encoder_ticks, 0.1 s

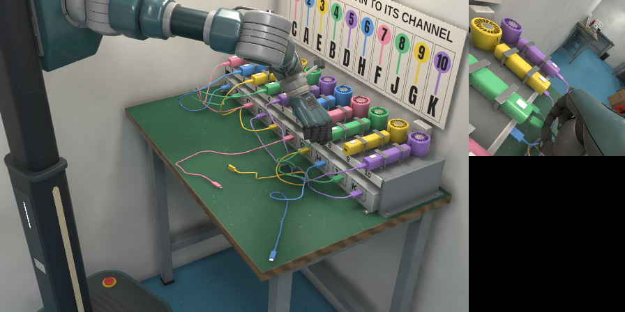R joints 84 73 -117 99 -127 86 -38, 421 -487 113, 4 -4 -100, -22 -97 3, 0, tips 17 39 107, 19 52 108, 6 46 62, -10 43 55, -22 42 51. Torso joints 797. Base. Camera -665 -1125 892, 64 54 -55, 65 -76 0
3002,2879,722,3179,597,3023,1620,0,17,39,107,19,52,108,6,46,62,-10,43,55,-22,42,51,797,0,0,2048

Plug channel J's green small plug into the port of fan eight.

3001,2882,723,3185,595,3024,1622,0,21,60,91,24,32,92,6,46,63,-11,43,55,-21,42,51,797,0,0,2048
